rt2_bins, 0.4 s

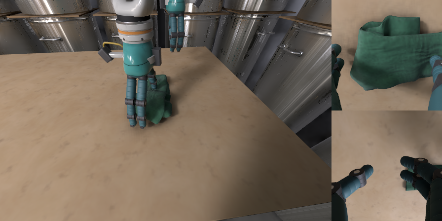R 510 -399 891, -1 0 -100, -85 53 1, 40, tips 0 -29 145, 12 28 146, -12 28 147. L 387 -183 825, 0 -2 -100, 61 -80 1, 126, tips 0 75 146, 12 -74 146, -12 -74 146. Base. Head -42 45. Camera 169 -54 1035, 53 -47 -71, -67 -74 0

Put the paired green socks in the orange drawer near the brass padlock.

0 128 128 128 128 128 128 176 128 128 128 128 128 128 128 128 128 128 128 125 128 128 128 0 128 128 128 128 128 128 128 128 128 128 128 128 128 128
